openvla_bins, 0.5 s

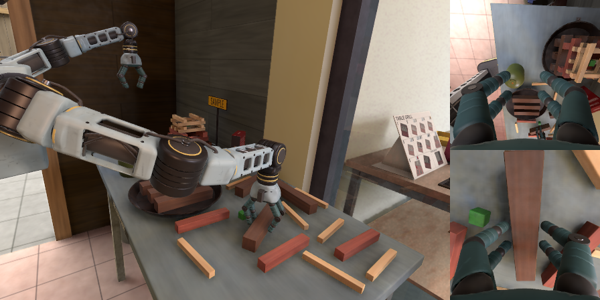R 113 216 752, -5 94 32, 88 20 -43, 48, tips 19 -32 131, 19 32 131, -19 32 131, -19 -32 131. L -416 -294 1118, -4 95 32, 82 -15 55, 45, tips 19 31 131, 19 -30 131, -19 -30 131, -19 30 131. Base. Camera 1321, 5 -95 -32

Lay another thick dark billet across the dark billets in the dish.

128 129 129 128 128 128 83 128 134 128 128 124 128 128 124 128 128 132 128 128 128 128 128 128 128 102 128 128 128 128 128 128 128 128 128 128 128 128 128 128 128
